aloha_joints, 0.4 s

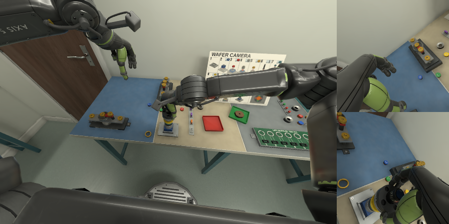R joints 102 23 -100 118 -118 63 -110, 419 40 156, 0 1 -100, 82 57 1, 57, tips 15 10 124, 24 82 126, 6 83 126, -10 43 56, -22 42 51. L joints 132 51 -109 112 -93 75 -119, 482 200 313, 0 0 -100, -100 1 0, 63, tips 15 -7 125, 24 -85 126, 6 -86 126, -10 -41 66, -22 -39 60. Torso joints 431. Base. Head 6 50. Camera 99 9 545, 63 6 -77, 10 -99 0
[2.302, 0.882, -1.902, 1.951, -1.617, 1.303, -2.080, 0.66, 0.015, -0.007, 0.125, 0.024, -0.085, 0.126, 0.006, -0.086, 0.126, -0.010, -0.041, 0.066, -0.022, -0.039, 0.060, 1.776, 0.402, -1.743, 2.052, -2.061, 1.101, -1.926, 0.59, 0.015, 0.010, 0.124, 0.024, 0.082, 0.126, 0.006, 0.083, 0.126, -0.010, 0.043, 0.056, -0.022, 0.042, 0.051, 0.431, 0.000, 0.000, 0.000, 0.101, 0.880]

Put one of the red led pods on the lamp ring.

[2.303, 0.882, -1.901, 1.952, -1.617, 1.303, -2.079, 0.66, 0.015, -0.007, 0.125, 0.024, -0.085, 0.126, 0.006, -0.086, 0.126, -0.010, -0.040, 0.065, -0.022, -0.039, 0.060, 1.788, 0.408, -1.734, 2.051, -2.041, 1.104, -1.938, 0.74, 0.015, 0.003, 0.124, 0.024, 0.090, 0.126, 0.006, 0.090, 0.126, -0.010, 0.040, 0.062, -0.021, 0.039, 0.055, 0.431, 0.000, 0.000, 0.000, 0.100, 0.880]
